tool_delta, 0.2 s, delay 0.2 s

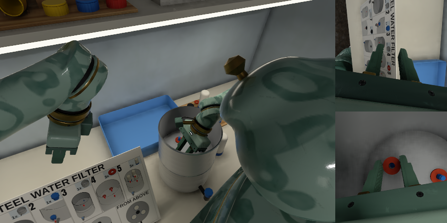R 67 601 404, -42 88 -20, -43 1 90, 31. L -218 353 241, -42 91 -3, -26 -9 96, 28. Base. Camera 784, 2 69 72, 100 -3 0

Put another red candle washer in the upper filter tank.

R495501510500500500496 L500500500
